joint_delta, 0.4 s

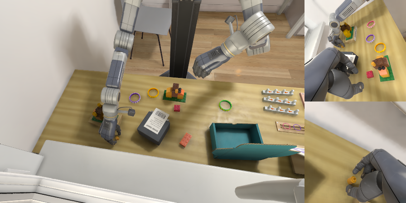R joints 19 45 -32 41 14 -45 19, 686 -269 783, 2 5 -100, 98 -21 0, 17, tips 15 24 125, 15 68 126, 6 43 74, -10 40 66, -22 39 60. L joints 36 42 -48 106 66 -99 -29, 424 90 1005, -3 -3 -100, -29 96 -2, 11, tips 15 -28 125, 15 -65 126, 6 -44 74, -10 -40 66, -21 -39 59. Torso joints 617. Base. Camera 869 -10 1521, -48 -14 -87, -16 98 -7

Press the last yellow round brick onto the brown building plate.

R500500500500500500500488t500509500i500491500m500500500r500500500l500500499 L500500500500500500500499t500500499i500500500m500500500r500500500l500500500 B500500500
